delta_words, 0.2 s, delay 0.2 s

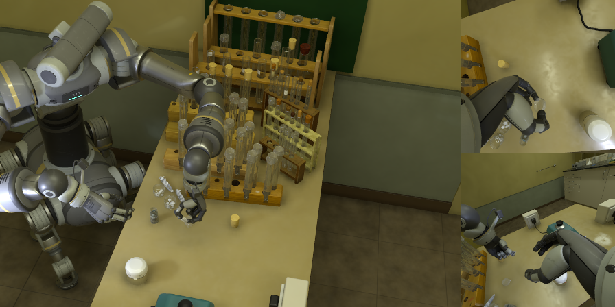R -251 1250 1066, 57 61 55, 61 14 -78, 36, tips 13 15 105, 20 63 105, 5 64 105, -9 34 55, -18 33 50. L -99 1365 1111, -64 71 -30, -70 -69 -17, 11, tips 14 -22 91, 15 -54 91, 5 -37 58, -8 -35 51, -18 -34 46. Camera 1501, 2 70 71, 100 -3 0

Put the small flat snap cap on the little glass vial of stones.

R right 26 down 27 near 31 tipaway 11 ccw 1 tipright 12 open 1t500499500i500500500r500500500l500500500 L left 11 up 25 near 2 tipnear 2 ccw 9 tipleft 13 close 3t499499499i500504498m500500499r500500500l499500499
